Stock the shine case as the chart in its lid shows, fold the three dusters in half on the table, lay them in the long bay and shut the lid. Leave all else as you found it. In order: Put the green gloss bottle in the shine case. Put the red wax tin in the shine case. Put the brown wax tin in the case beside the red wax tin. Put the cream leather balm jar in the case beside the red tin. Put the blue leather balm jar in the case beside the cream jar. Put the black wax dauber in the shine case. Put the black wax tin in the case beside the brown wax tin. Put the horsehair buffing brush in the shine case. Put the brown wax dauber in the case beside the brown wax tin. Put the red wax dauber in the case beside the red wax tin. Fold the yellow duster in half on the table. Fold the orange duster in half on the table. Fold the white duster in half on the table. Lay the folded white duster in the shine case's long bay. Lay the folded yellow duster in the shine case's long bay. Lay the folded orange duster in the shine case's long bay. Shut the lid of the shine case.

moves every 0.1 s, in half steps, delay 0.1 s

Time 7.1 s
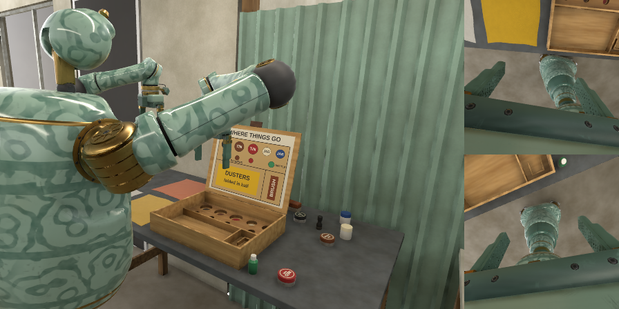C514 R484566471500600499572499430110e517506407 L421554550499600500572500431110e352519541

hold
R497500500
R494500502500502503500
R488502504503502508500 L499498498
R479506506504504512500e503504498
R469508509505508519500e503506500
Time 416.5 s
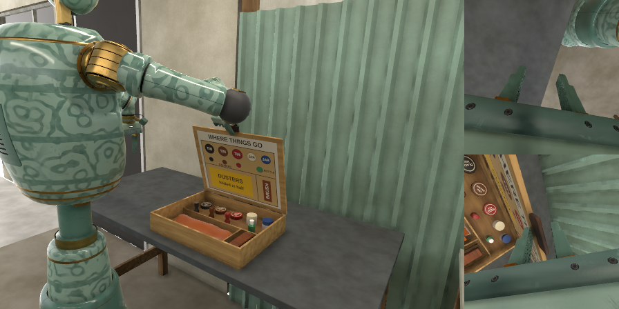C514 R501554556539574554544433560030e499522457 L391585568500600499442500418050e333505605

hold
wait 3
R495502494
R489504486500500500497
R486508478
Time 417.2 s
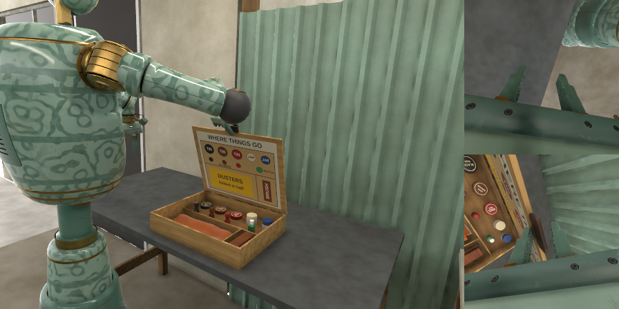C514 R501554555539574554544433560030e499522456 L391585568500600499442500418050e333505605

R482508473
R478510472
R477512470500500500496
R476514468
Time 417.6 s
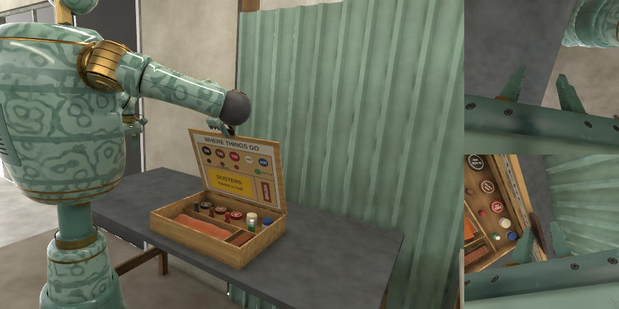C514 R496557549539574554544433560024e499523451 L391585568500600499442500418050e333505605

R476516466
R476516466
R476518468500500500497
R477520470
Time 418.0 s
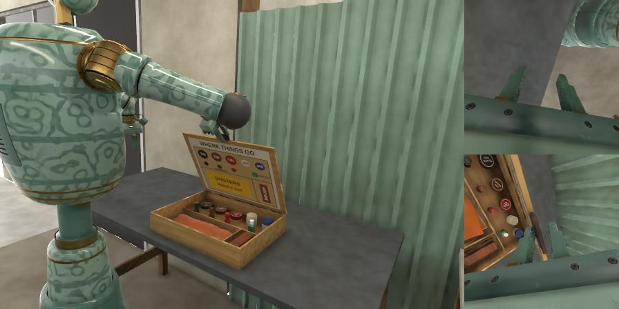C514 R491560542539574555544433560021e499524445 L391585568500600499442500418050e333505605

R476522468503500498500
R477522467506500495500
R478522469506500495500
R480524470506500495500
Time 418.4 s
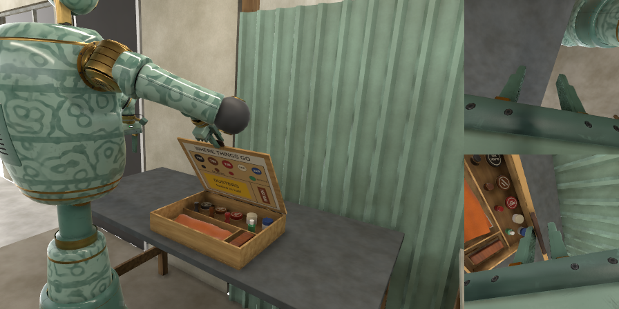C514 R486565535541571557542430557021e498527439 L391585568500600499442500418050e333505605

R478526472508500494497
R478528472508500494500
R479526473508500494500
R481528472506500495500
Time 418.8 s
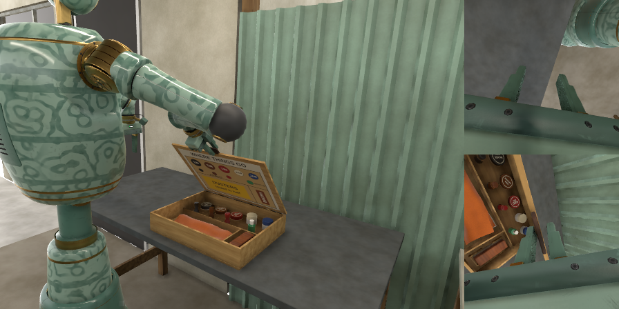C514 R482571529544566561539425553018e495530433 L391585568500600499442500418050e333505605

R481528472506498495500
R480530475508498494500
R480532475508500494500
R482532473508500494500
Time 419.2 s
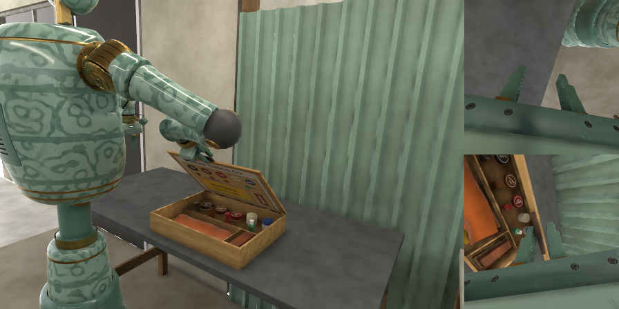C514 R478577524546561564536421549018e493533429 L391585568500600499442500418050e333505605

R484532477508500494497
R484534477506500495500e487512487
R483534478506500495500e488512491
R484534479508500494500
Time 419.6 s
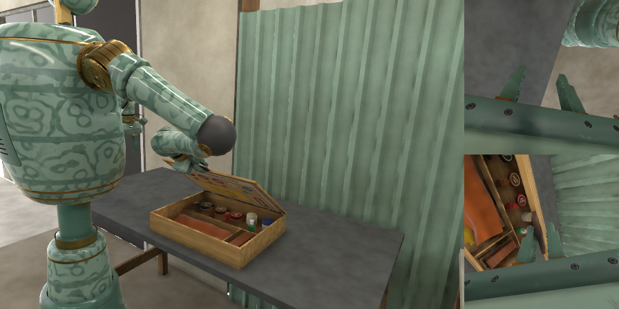C514 R475584518548556567533417545016e490536424 L391585568500600499442500418050e333505605

R484536479508500494500
R487536480508500494500
R487538480508500494500
R487538483506500495500
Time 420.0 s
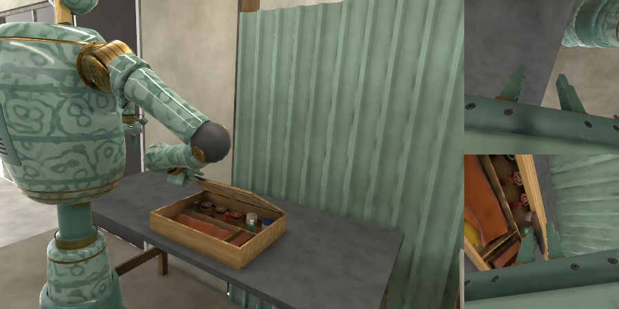C514 R471593514551549571529413539016e486541422 L391585568500600499442500418050e333505605

R487538483506500495500
R487538483508500494500
R488538481508500494503
R487544480508500494500
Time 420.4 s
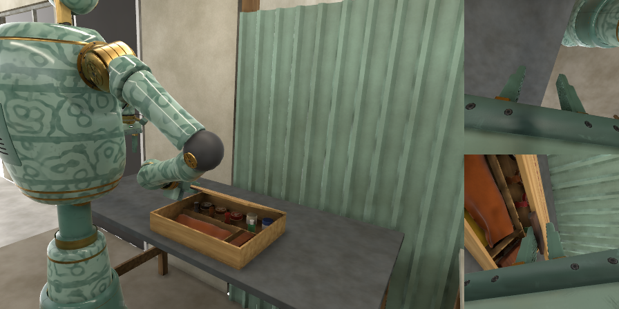C514 R469601510553544573526410535018e483544421 L391585568500600499442500418050e333505605

R487548480508500494500
R488540484506500495500e485522507
R491528489505500496500
R494522492504500495500
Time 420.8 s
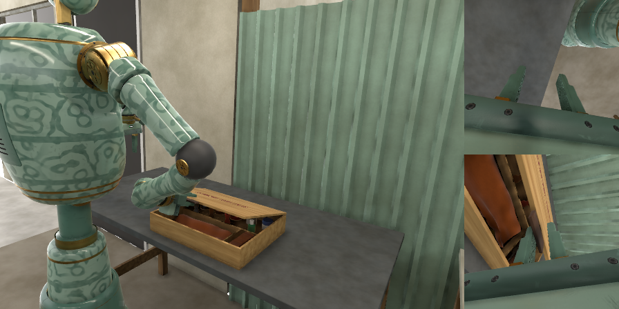C514 R466610507554537575523407530020e479549421 L391585568500600499442500418050e333505605

R495518494
R496510495502500499500
hold
hold
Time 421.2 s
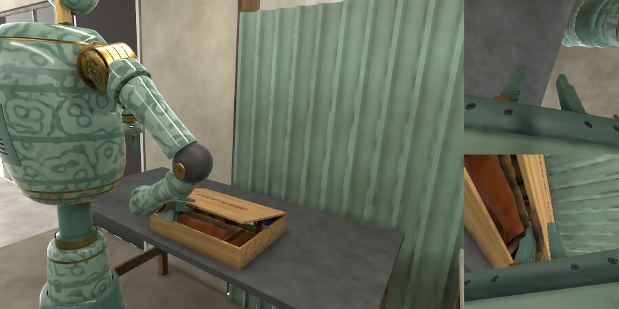C514 R466613506555535576521406528020e477552422 L391585568500600499442500418050e333505605

hold
R498504497502498499500
R497512492503498498500
R494520489503500498500
R493524488502500496500
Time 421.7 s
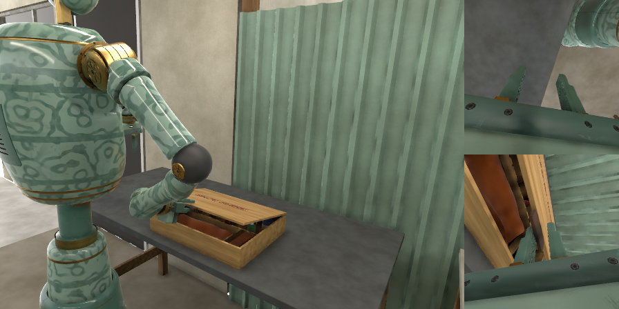C514 R465615505555533577520406527020e475553422 L391585568500600499442500418050e333505605

R491526489504500495500
R491526489505500496500
R491526489503500498500
R493524491503500498500
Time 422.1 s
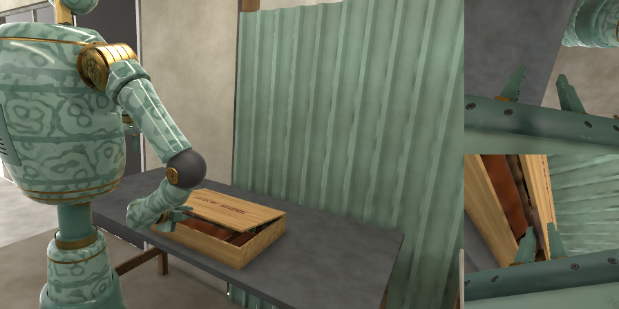C514 R464620503556530578517405524020e473556422 L391585568500600499442500418050e333505605

R494522492505500496500
R495520494
R499518496503500498500
R499516498503500498500
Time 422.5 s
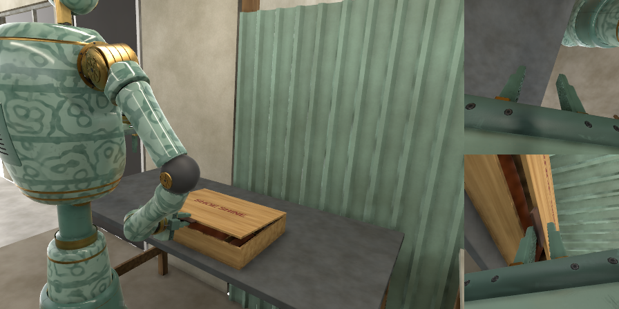C514 R463625502556526578515404522020e469559423 L391585568500600499442500418050e333505605

R499514498
R499514498502500499500
R499512498
R499508498502500499500
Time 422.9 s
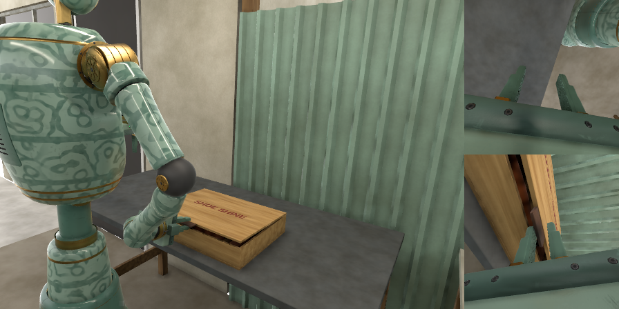C514 R463629501556524579514403519020e466562424 L391585568500600499442500418050e333505605

R500508500502502499500
R500508500
R500506500502500499500
R500504500
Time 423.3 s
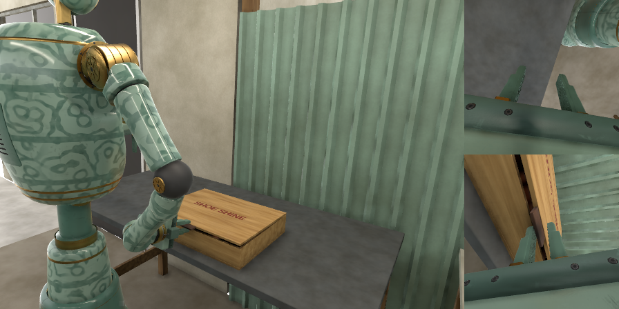C514 R463631501557523579514403519020e465563425 L391585568500600499442500418050e334505605

R500504500502500499500
R500504500
R500504500
R500504500
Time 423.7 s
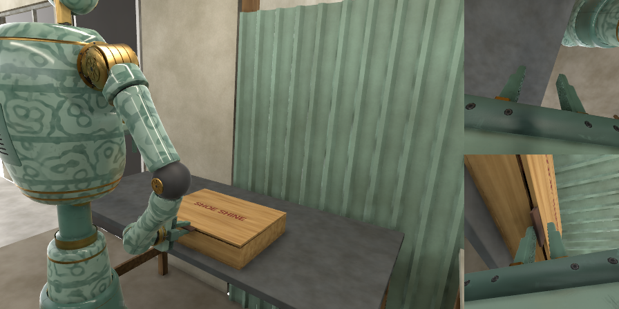C514 R463632501557522579513402517020e464564426 L391585568500600499442500418050e333505605

R500504500500500497500
hold
R500502500e502500509
R500502500
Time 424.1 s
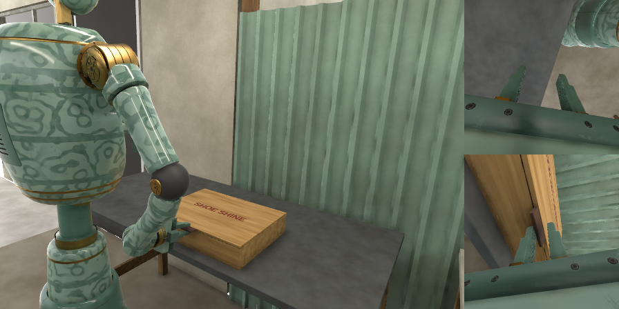C514 R463633501557521579512402517020e463564426 L391585568500600499442500418050e334505605

R500502500
hold
hold
hold
R499502498
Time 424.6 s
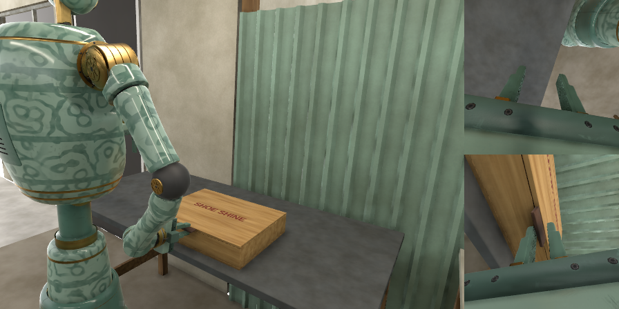C514 R463634501557521579512402517019e463564427 L391585568500600499442500418050e334505605

R499504498
R500506500
R500506500
R500506500
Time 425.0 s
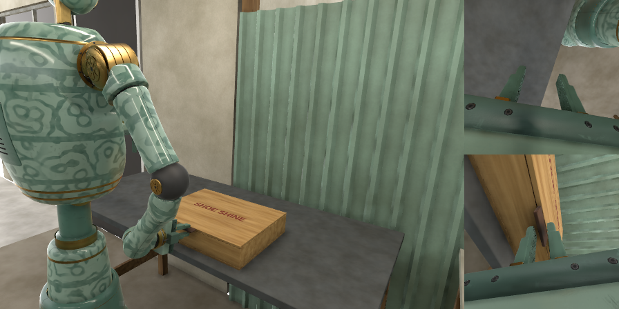C514 R463635501558521579512402517019e463565428 L391585568500600499442500418050e334505605

R500506500
R500506500
hold
R499504498
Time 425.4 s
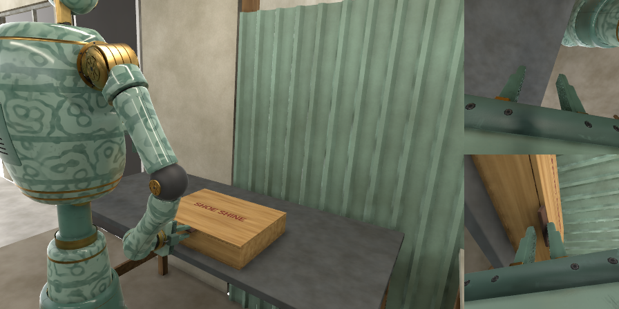C514 R463636501558521579512402517020e462566428 L391585568500600499442500418050e334505605

hold
R500500500500500500497
hold
hold
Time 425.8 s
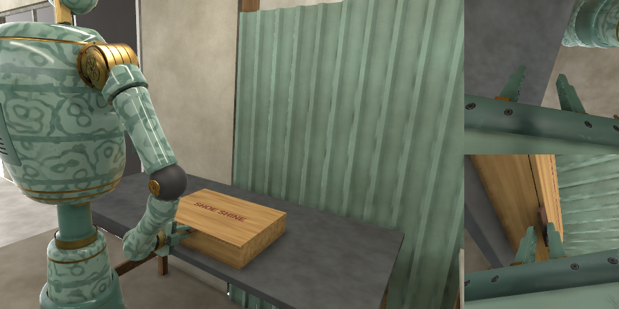C514 R463636501558520579511402516018e461566428 L391585568500600499442500418050e334505605

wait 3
R495498494498500501522
R491494489498500501527
R488492481
R483496475500500500505
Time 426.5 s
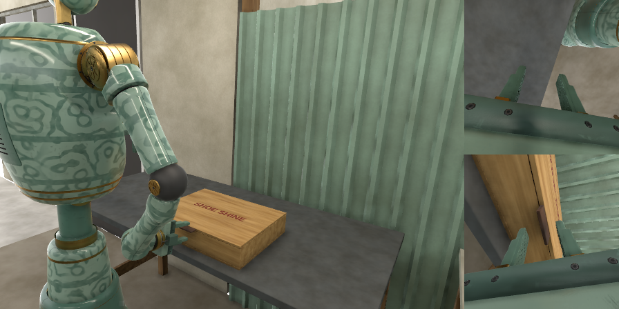C514 R461635499558521579512402517045e462565426 L391585568500600499442500418050e334505605

R477498470
R474498467500500500508
R473496462
R472492461500500500507
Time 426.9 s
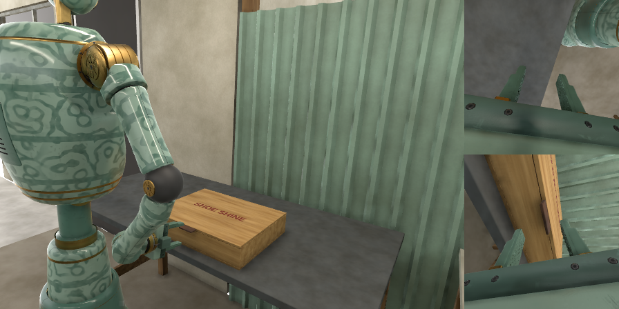C514 R456635492558521579512402517058e459565422 L391585568500600499442500418050e333505605

R477482467
R483470478500500500506
R491458489
R496450495502500499507e525478483
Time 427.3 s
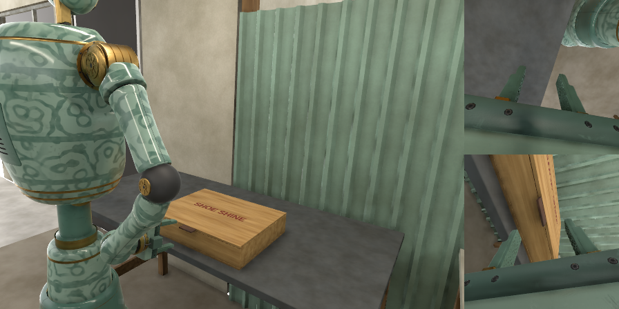C514 R452630487558521579512402518071e459563418 L391585568500600499442500418050e334505605

R499446498e527476486
R499446498502498499506
R499448498
R497452500500500500504
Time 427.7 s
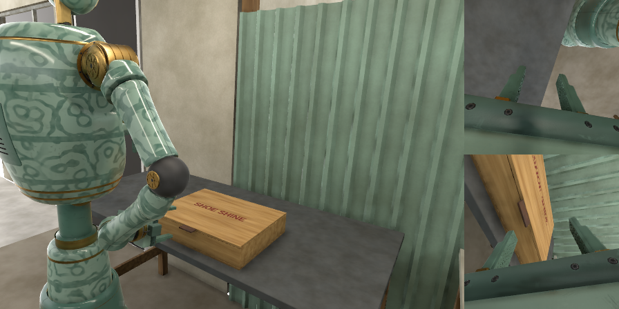C514 R452617486557521579512402517084e466556413 L391585568500600499442500418050e334505605

R497460500
R499466498
R499474498
R500480500502500499500
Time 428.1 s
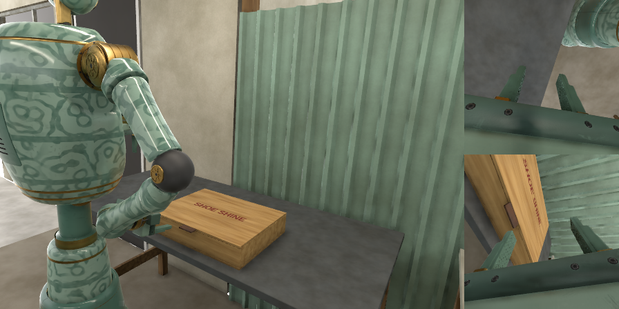C514 R452611486557522579512402518088e467554411 L391585568500600499442500418050e334505605

R500488500
R500496500502500499503
hold
hold
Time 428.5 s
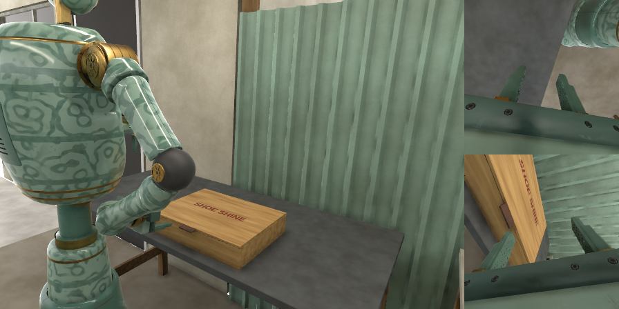C514 R452609486557521579512402517091e468553410 L391585568500600499442500418050e334505605

hold
hold
hold
hold
